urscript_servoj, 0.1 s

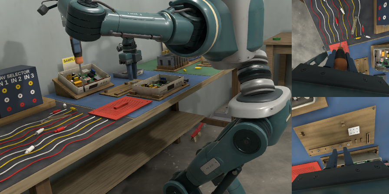R joints 97 10 -107 80 -80 77 -112, 483 0 53, -2 -1 -100, -1 -100 1, 20. L joints 116 70 -91 103 -75 111 96, 397 371 254, -2 -1 -100, 87 -49 -1, 29. Torso joints 291. Base. Camera -381 975 376, 60 -74 -31, -79 -61 -8
servoj([1.6914, 0.1664, -1.8621, 1.3881, -1.3878, 1.3404, -1.9544]) # right
rq_move(209) # right
servoj([2.0252, 1.2296, -1.5902, 1.7914, -1.3073, 1.9448, 1.6676]) # left
rq_move(188) # left
set_torso([0.291])
set_base([0.000, 0.000, 0.0000])

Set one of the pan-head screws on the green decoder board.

servoj([1.6739, 0.1665, -1.8758, 1.3934, -1.4118, 1.3166, -1.9452]) # right
servoj([2.0251, 1.2305, -1.5900, 1.7912, -1.3069, 1.9449, 1.6671]) # left
rq_move(255) # left
